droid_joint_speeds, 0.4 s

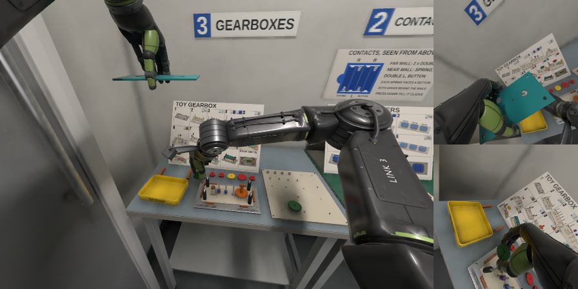R joints 119 44 -110 114 71 -71 76, 503 -161 91, 2 -2 -100, 100 -2 2, 33, tips 15 23 124, 24 71 125, 6 71 125, -10 42 56, -22 42 51. L joints 132 -11 -80 28 98 -91 19, 525 -85 394, -1 0 -100, -90 43 1, 76, tips 15 -2 125, 21 -94 126, 4 -93 125, -12 -93 122, -27 -93 108. Torso joints 259. Base. Camera 104 -40 445, 79 -37 -50, -42 -91 0

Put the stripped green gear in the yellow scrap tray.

[-0.21, -0.52, 0.10, -0.57, 0.08, 0.29, -0.35, 0.82, 0.001, 0.010, -0.003, 0.001, -0.008, -0.001, 0.000, -0.010, -0.004, 0.000, 0.000, 0.000, 0.000, 0.000, 0.000, 0.00, 0.00, 0.00, 0.01, 0.00, 0.00, 0.01, 0.36, 0.000, 0.000, 0.000, 0.000, 0.000, 0.000, 0.000, 0.000, 0.000, 0.000, 0.000, 0.000, 0.000, 0.000, 0.000, 0.001, 0.000, 0.000, 0.000]
